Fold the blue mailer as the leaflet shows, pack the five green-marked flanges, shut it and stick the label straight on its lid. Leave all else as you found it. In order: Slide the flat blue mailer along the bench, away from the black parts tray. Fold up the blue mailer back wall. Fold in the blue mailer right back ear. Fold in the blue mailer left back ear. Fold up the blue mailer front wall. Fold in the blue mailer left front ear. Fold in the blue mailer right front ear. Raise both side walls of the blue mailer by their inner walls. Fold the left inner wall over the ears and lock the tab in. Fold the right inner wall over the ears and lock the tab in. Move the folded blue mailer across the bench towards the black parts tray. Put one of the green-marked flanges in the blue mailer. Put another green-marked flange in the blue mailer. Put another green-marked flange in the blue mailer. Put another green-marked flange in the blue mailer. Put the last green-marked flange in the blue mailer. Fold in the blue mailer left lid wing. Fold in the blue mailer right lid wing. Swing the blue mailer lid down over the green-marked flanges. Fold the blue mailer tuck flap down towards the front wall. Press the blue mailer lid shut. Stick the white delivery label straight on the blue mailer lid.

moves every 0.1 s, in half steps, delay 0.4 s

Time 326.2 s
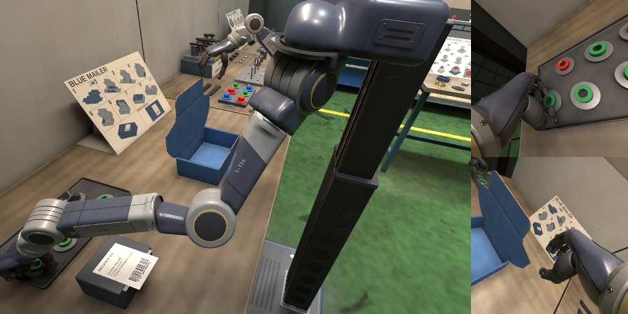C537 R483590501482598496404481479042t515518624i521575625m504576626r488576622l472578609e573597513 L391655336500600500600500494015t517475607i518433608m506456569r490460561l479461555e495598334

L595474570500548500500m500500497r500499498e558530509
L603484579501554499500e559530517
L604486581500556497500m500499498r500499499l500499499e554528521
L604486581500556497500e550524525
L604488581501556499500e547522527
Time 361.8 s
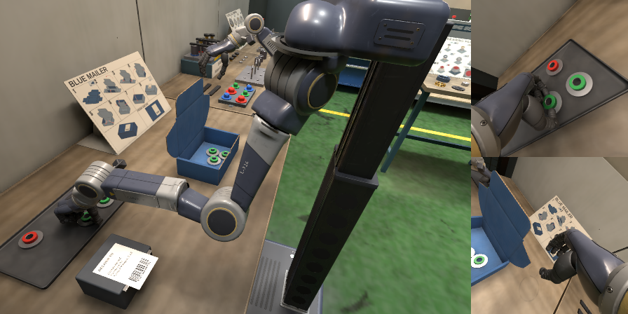C537 R483590501482598496404481479042t515518624i521575625m504576626r488576622l472578609e573597513 L403656374500600500595500468017t516479606i518435607m506457573r490460565l478460559e502606343

L567440523500534500500t500494497i502511495m500500497r500500497l500500498
L598456532500548500500t500493496i502512494m500500497l500499498
L619472540500560500500m500500497r500499497l500499498
L626480545501564499500i502512495m500500497l500499498e560520512
L627480543500566497500m500499498l500499498
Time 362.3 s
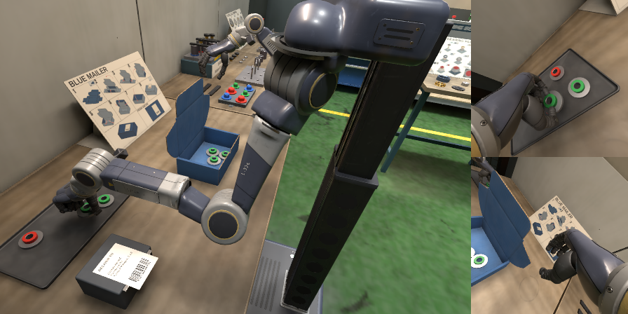C537 R483590501482598496404481479042t515518624i521575625m504576626r488576622l472578609e573597513 L407645375500600500592500461015t517476607i518434608m506457568r490460561l479460555e504606341

L627482543500566497500r499499499
L626482545500566497500
L624482549500566497500
L619482556500564497500t499493497m500499499r500498499
L606484574500562497500
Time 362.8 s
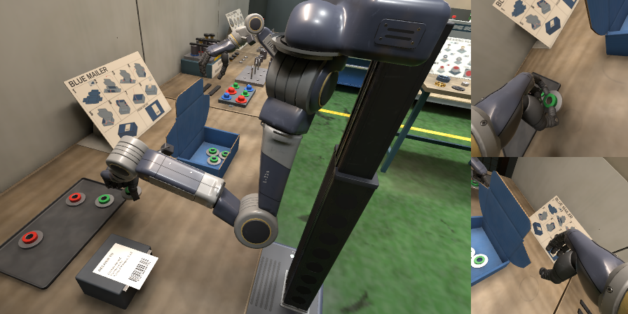C537 R483590501482598496404481479042t515518624i521575625m504576626r488576622l472578609e573597513 L437637385499600500559500419015t517476607i518434609m506456564r490459557l478458552e520612345

L593488589500558497500
L582496601501548499500e482498487
L575500608501536499500
L571502606501526499500
L564506599501516499500
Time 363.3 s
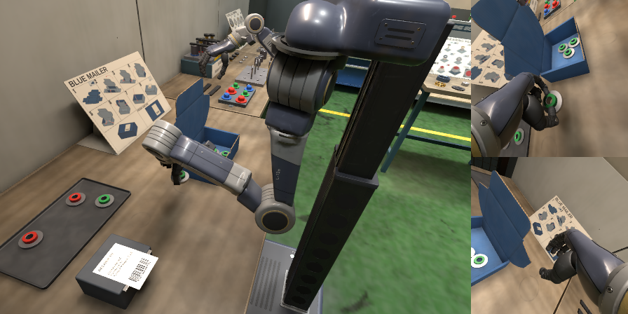C537 R483590501482598496404481479042t515518624i521575625m504576626r488576622l472578609e573597513 L471631404499600500497500400016t517475607i518434609m506455562r490457556l478458551e530615356

L548506576501508499500
L532502549500506500500
L515500525
hold
L500500497503498500500
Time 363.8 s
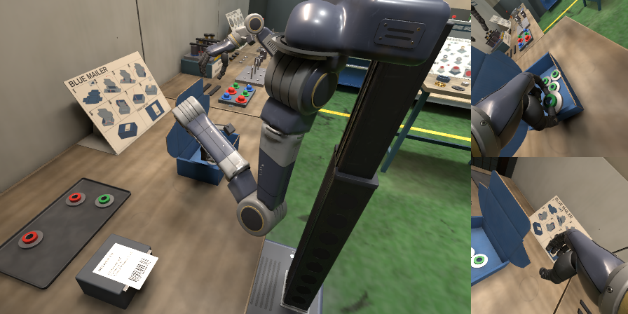C537 R483590501482598496404481479042t515518624i521575625m504576626r488576622l472578609e573597513 L488632429500600500471500404016t516475607i518434609m506455562r490457556l478458551e521614353

hold
hold
L501518499
L501542499
L500568497
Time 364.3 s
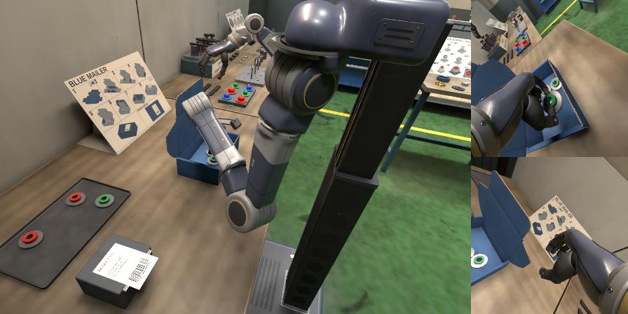C537 R483590501482598496404481479042t515518624i521575625m504576626r488576622l472578609e573597513 L492633436500600500469500405016t516475607i518434609m506455562r490457556l478458551e517613353

L500582497
L501574499
L504556499
L503536497e532498525
L503520497e508498506
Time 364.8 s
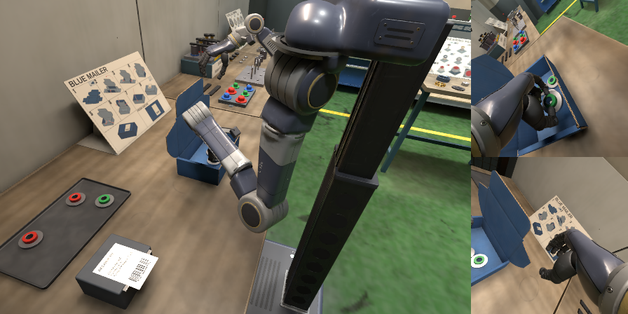C537 R483590501482598495404481479042t515518624i521575625m504576626r488576622l472578609e573597513 L492642436500600500469500405016t516475607i518434609m506455562r490457556l478458551e526615356

L502508496t501493497i501512494
hold
hold
hold
L500504497t501497499i501506498
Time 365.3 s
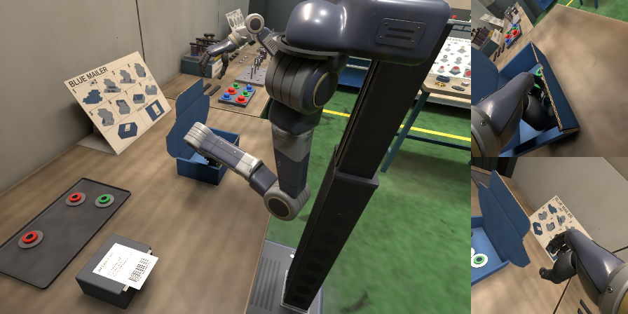C537 R483590501482598495404481479042t515518624i521575625m504576626r488576622l472578609e573597513 L492656436500600500469500405016t516476607i518434609m506455562r490457556l478458551e540615366

Lt500499500i500501500
Lt500502500i500499500
Lt500503500i500497500
Lt499505501i499496500
Lt499508501i499490500m500501503r500501502l500501501
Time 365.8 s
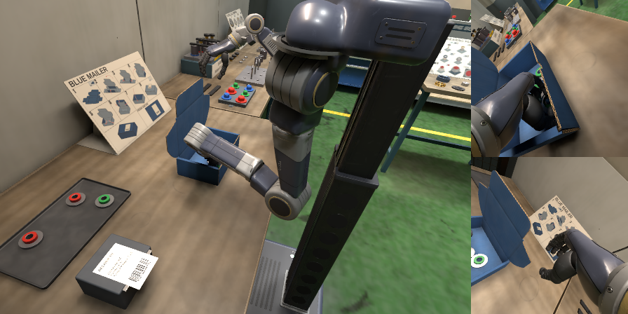C537 R483590501482598495404481479042t515518624i521575625m504576626r488576622l472578609e573597513 L492656436500600500469500405016t516476607i517434608m506455562r490457556l478458551e540615366

Lt498508500i498490500m500502507r500504504l501502505
Lt499507500i499491500m500502507r500501505l500501503
Lt499505500m500501507r500501503l501501505
Lt501504500i500501500m500500505r500499504l500501504
hold
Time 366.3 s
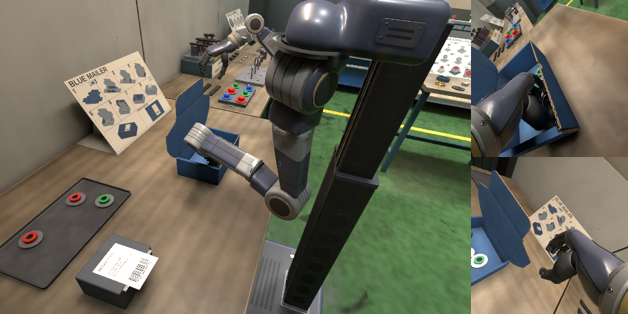C537 R483591501482598495404481479042t515518624i521575625m504576626r488576622l472578609e573597513 L492656436500600500469500405026t515482607i516425607m506456565r490458558l478459553e540615366

Li500503500m500499502r500499503l500501502
Lr500500502
Lt502503499i500501500m500500501l501500501
Lr500501501
L502502496r500501501
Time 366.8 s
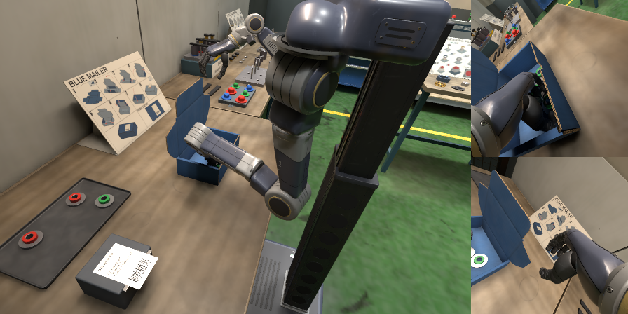C537 R483591501482598495404481479042t515518624i521575625m504576626r488576622l472578609e573597513 L492656436500600500469500405029t515484607i516423608m506457573r490459563l478461558e540615366

L502494496t502502499
L502480496
L496454496
L495428494
L487416477500498500500
L472418449501494499500t500501499
L455434419501488499500t500500499e488496481
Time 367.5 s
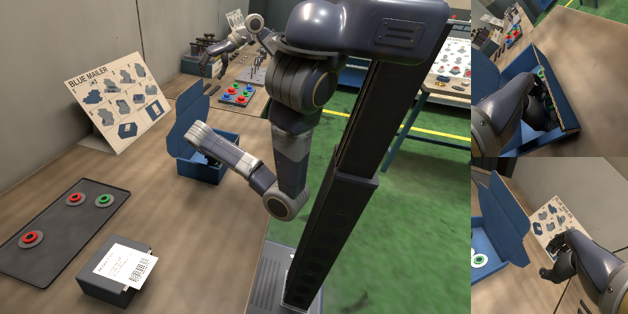C537 R483591501482598495404481479042t515518624i521575625m504576626r488576622l472578609e573597513 L492653436500600500469500405029t517485607i516424608m506457574r490460566l479461560e539615365

L442456393500482500500t499498499
L431478378499472499500t499498499
L424494379499460499500
L411504394499450499500t500499500
L394510421499440499500
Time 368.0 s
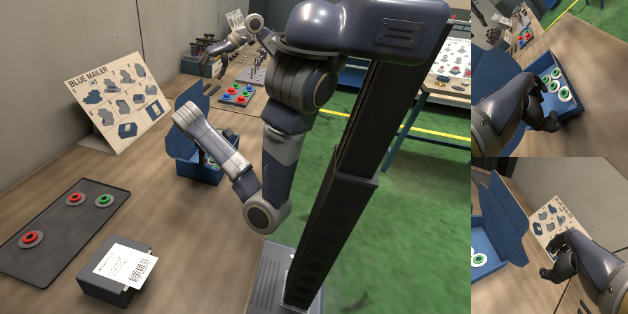C537 R483590501482598495404481479042t515518624i521575625m504576626r488576622l472578609e573597513 L484633424499600500476500403029t517484607i516424608m506457574r490460566l479461560e526614355

L378516447499436501500
L368522469499434501500
L363528482499432501500
L365534486500430503500e437480476
L373536486500430503500e440480488
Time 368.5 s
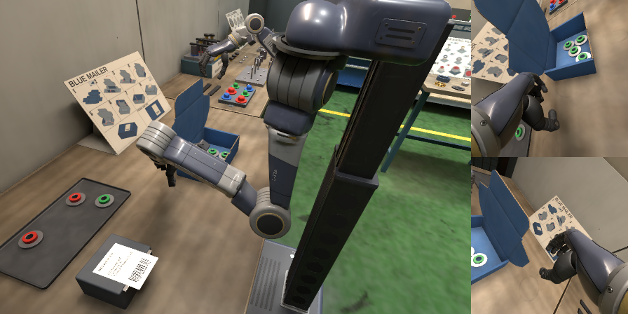C537 R483590501482598495404481479042t515518624i521575625m504576626r488576622l472578609e573597513 L459633397501600500520500402026t516482606i516424608m506457574r490460566l479461560e528614352

L382536487500434503500e439482499
L401532490501446504500e447484508
L431522493501462504500
L462512494500476503500
hold
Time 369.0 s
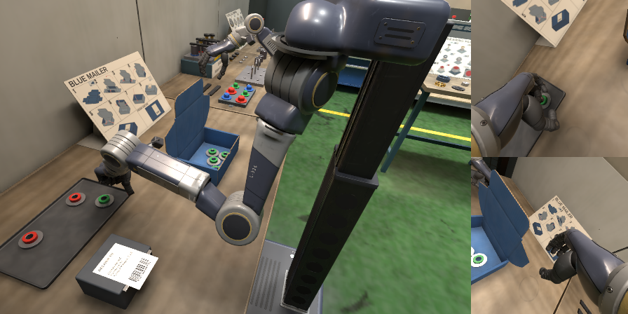C537 R483590501482598496404481479042t515518624i521575625m504576626r488576622l472578609e573597513 L422642392502600500575498433026t516482606i516424608m506457574r490460566l479461560e510609343

L499500499
hold
hold
L501510499
L501522499
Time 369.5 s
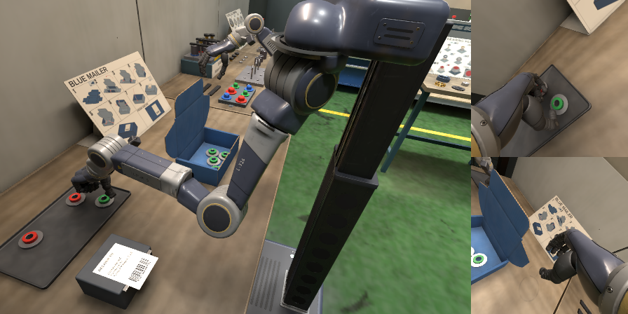C537 R483590501482598496404481479042t515518624i521575625m504576626r488576622l472578609e573597513 L409646391501600500589500454026t516482606i516424608m506457574r490460566l479461560e501606345

L501532499
L500538497
L500534497
L501526499
L501518499
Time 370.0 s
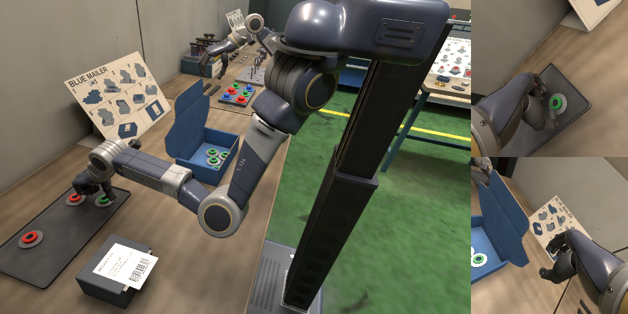C537 R483590501482598496404481479042t515518624i521575625m504576626r488576622l472578609e573597513 L408649391500600500589500454026t516482606i516424608m506457574r490460566l479461560e501606345

L501510499
L503510497
hold
hold
L501506499t501496500
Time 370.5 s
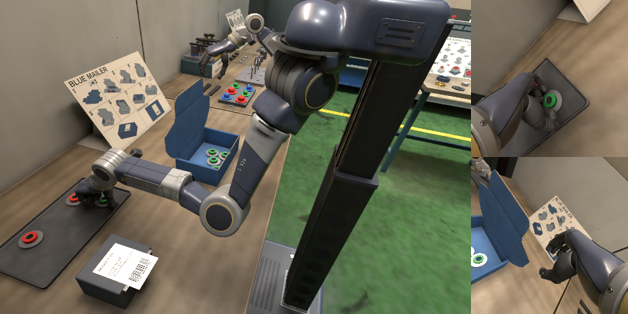C537 R483590501482598496404481479042t515518624i521575625m504576626r488576622l472578609e573597513 L408656391500600500589500454026t516482606i516424608m506457574r490460566l479461560e502607346

L501502499
hold
hold
hold
Lt500501501
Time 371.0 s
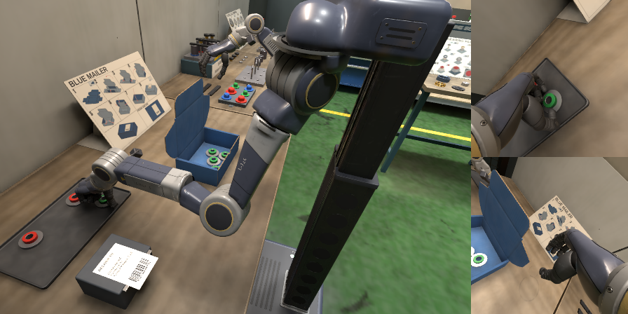C537 R483590501482598495404481479042t515518624i521575625m504576626r488576622l472578609e573597513 L408656391500600500589500454025t516480606i516424608m506457574r490460566l479461560e502606346

Lt500499500i501504499m500500499l500500499
Lt500496499i501508498m500500497r500500497l500500497
Lt500493498i501510497
Li501509497m500500497r500500497
L504498499t501492499m500500497r500500497l501499498
L503496497i502510497m500500497l501499498
L503492497t501493499i502509498m500500497r500500497l501499498
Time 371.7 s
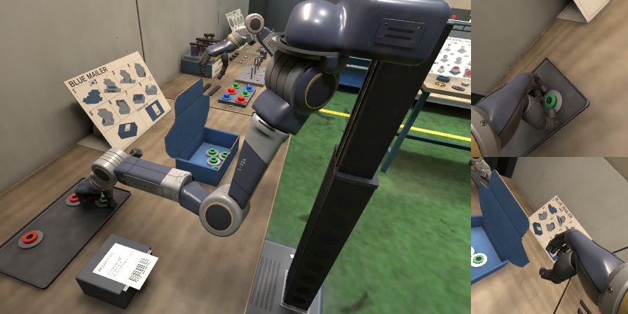C537 R483590501482598496404481479042t515518624i521575625m504576626r488576622l472578609e573597513 L408656391500600500589500454022t517478606i516425607m506456573r490460565l479461558e502606346

L501482499t500496499i501506498m500500497r500500497l500500498
L503462500t500497499i500504498m500500497l500500498
L510444499500504500500i500505498m500500497r500499498l500500498
L532438503500516500500t500497500i500503500l500499498e508498485
L556438505500530500500t500497500i500503500m500499498r499499499e522504482
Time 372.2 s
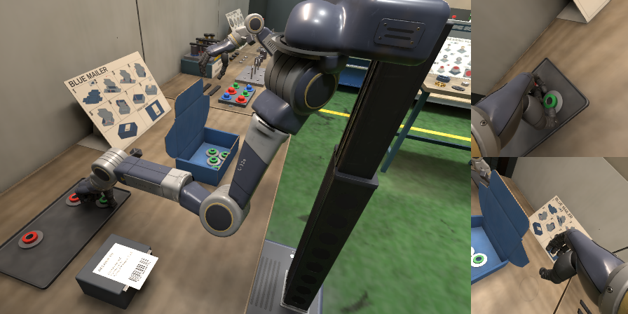C537 R483590501482598496404481479042t515518624i521575625m504576626r488576622l472578609e573597513 L408656390500600500589500454021t517478606i517426608m506456568r490460560l479460555e502607346

L586452508500544500500t500498501i500503502m500500510r500501508l500501507e540512487
L609468511500556500500t501498501i500503502r500501509
L600480511500552497500t501498501i501504501
L555490506500528497500t501497500i501505500
Lt500497500i501505500
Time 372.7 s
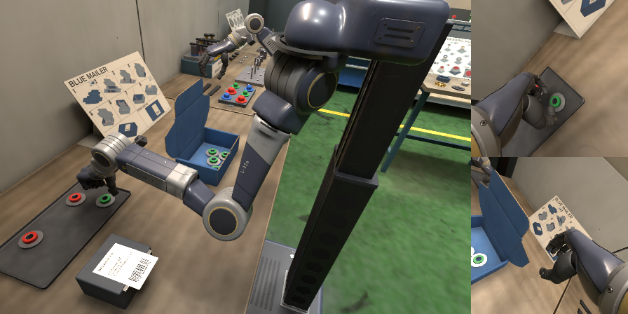C537 R483590501482598496404481479042t515518624i521575625m504576626r488576622l472578609e573597513 L415642391500600500583500444014t517473606i517432606m506456564r490459557l479459552e505607344

Lt500497500i500505500
Lt500497500i500505500
Lt500497500i500505500
Lt500497500i501505500
Lt500497500i501505500
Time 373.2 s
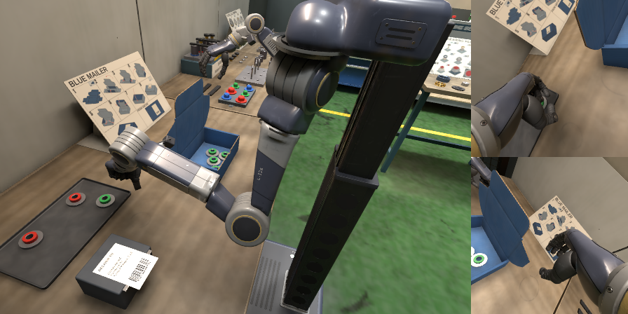C537 R483590501482598495404481479042t515518624i521575625m504576626r488576622l472578609e573597513 L433637393499600500561500421007t518469606i518438608m506456574r490460566l479461559e514610344

Lt500497500i501505500
Lt500499500i500501500
L499500499500498500500t500508500i498486499
L493500498500496500500t499517500i497477500
L483502496500492500500t498517500i497481499
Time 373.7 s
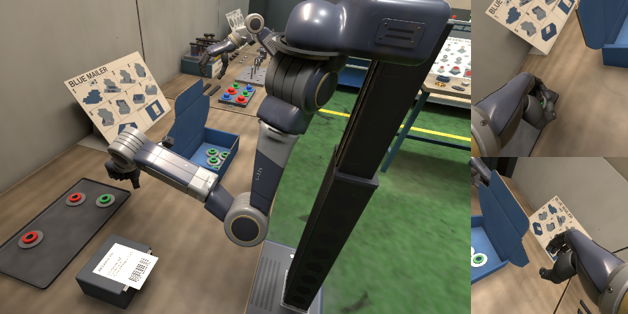C537 R483590501482598496404481479042t515518624i521575625m504576626r488576622l472578609e573597513 L433637393500600500561500420000t518465607i519446608m506456574r490460566l479461559e514610344

L475504496500486500500t499509499i499489499
L466506496501480501500t499504500
L456508494501476501500
L452508492500472500500
L449510492499470501500
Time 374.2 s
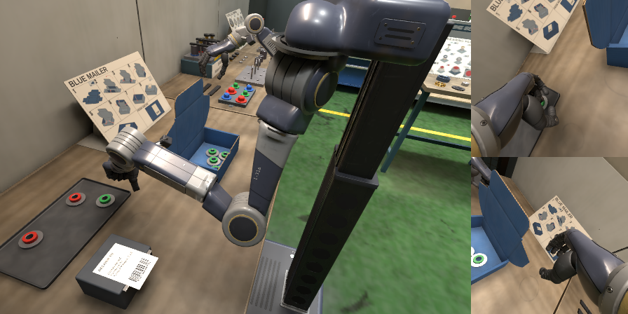C537 R483590501482598496404481479042t515518624i521575625m504576626r488576622l472578609e573597513 L431638393500600500563500423020t517478607i517428608m506456575r490460566l479461559e513610343

L451514494500472503500
L456516494501476501500
L466516496500480500500
L475516496499486501500
L485514495500490503500
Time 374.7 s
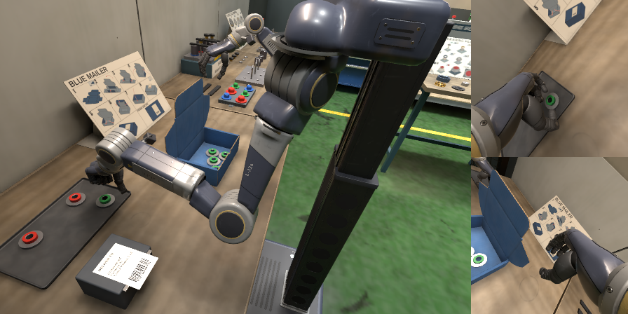C537 R483590501482598496404481479042t515518624i521575625m504576626r488576622l472578609e573597513 L418640392501600500580499440026t516482607i517424607m506456575r490460566l479461559e506607343

L493512498
L500508500500498500500
hold
L501500499
hold
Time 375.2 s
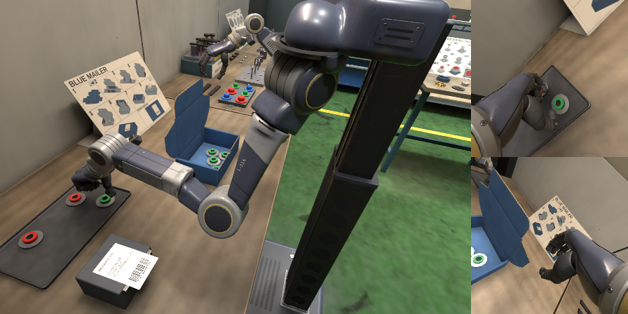C537 R483590501482598496404481479042t515518624i521575625m504576626r488576622l472578609e573597513 L409645391500600500589500454026t516482607i517424607m506456575r490460566l479461559e501606345

hold
L503504500
L504514499
L507526499
L507536499
L506536500
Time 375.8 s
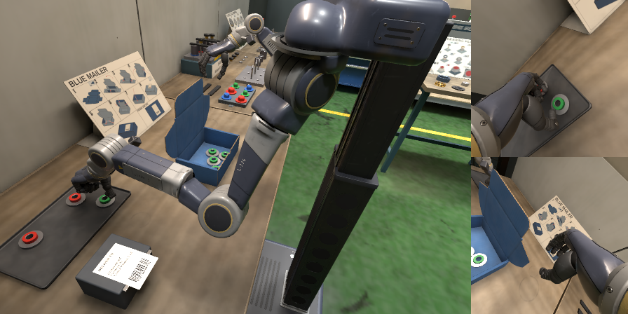C537 R483590501482598496404481479042t515518624i521575625m504576626r488576622l472578609e573597513 L409646391500600500589500455026t516482607i517424607m506456575r490460566l479461559e501606345

L503530500
L501522499
L501514499
L503508500i499500501
hold
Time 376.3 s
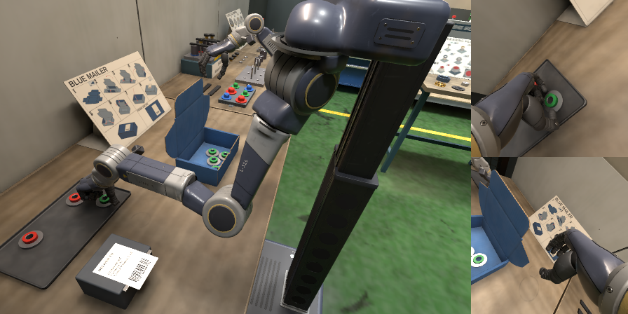C537 R483590501482598496404481479042t515518624i521575625m504576626r488576622l472578609e573597513 L410655391500600500589500455026t516482607i517424607m506456575r490460566l479461559e503607347

L501508499t501501500
hold
hold
L503506497t501496500i500504501
L503502497
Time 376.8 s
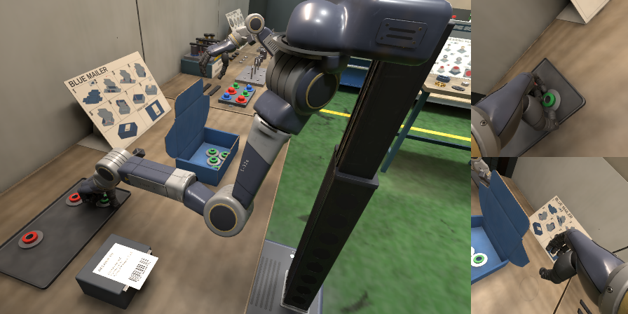C537 R483590501482598496404481479042t515518624i521575625m504576626r488576622l472578609e573597513 L410656391500600500589500455026t515481606i516425607m506456575r490460566l479461559e504607347

L503500497i500504501e499498493
Lt501498500i501504500
Lt500498500i500505500
Lt500503500i500502500
Lt500500499i500502500m500500499r500500499
Lt500496499i501504498m500500497r500500497l500500498
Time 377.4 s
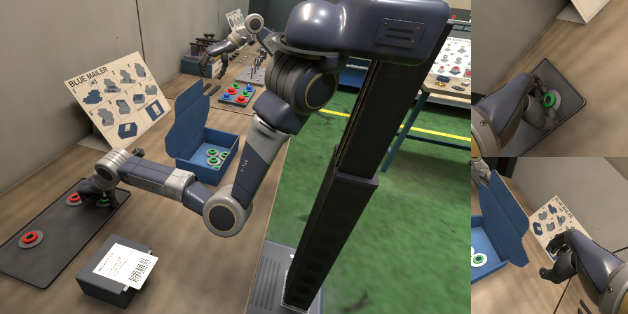C537 R483591501482598496404481479042t515518624i521575625m504576626r488576622l472578609e573597513 L409656391500600500589500454021t516478606i517429607m506456575r490460566l479461559e503607346

Lt500492498i501507497l501500497
Lm500500497r500500497
L503498500t501492498i501509498m500500497r500500497l501499498
L503496500m500500497r500500497l500500498
L501492499t501492498m500500497r500500497l500500498
